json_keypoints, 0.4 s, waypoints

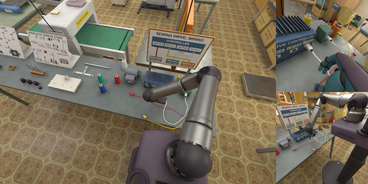R 474 106 79, 17 7 -98, 40 -92 1, 32, tips 15 23 124, 24 70 125, 6 71 125, -10 40 66, -21 40 59. Base. Camera 8 170 955, 49 12 -86, 23 -97 0
{"arm": {"points": [453.6, 98.0, 197.0, 463.7, 130.0, 78.9, 484.6, 82.2, 79.2], "thumb": [14.5, 23.3, 124.1], "index": [24.0, 70.5, 124.9], "middle": [6.3, 70.6, 125.0], "ring": [-10.3, 40.3, 65.6], "little": [-21.3, 39.5, 59.1]}, "base": [0.0, 0.0, 0.000]}

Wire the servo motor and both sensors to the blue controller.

{"arm": {"points": [346.9, 158.8, 174.4, 338.0, 191.2, 56.3, 380.5, 160.4, 56.3], "thumb": [14.7, 23.0, 124.1], "index": [23.9, 70.6, 124.9], "middle": [6.3, 70.0, 125.0], "ring": [-10.4, 40.3, 65.0], "little": [-21.0, 39.5, 59.2]}}
